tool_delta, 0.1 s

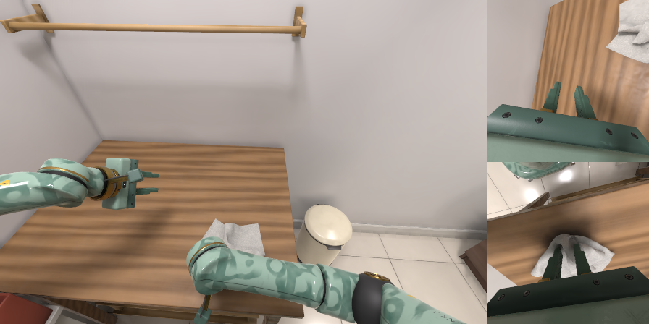R -51 583 194, 3 97 25, -100 1 5, 23. L -245 418 367, 34 70 63, -5 68 -73, 28. Base. Head 0 43. Camera 648, 0 68 73, 100 0 0

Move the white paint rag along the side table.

R500500500500500500505 L500500500 B500500500
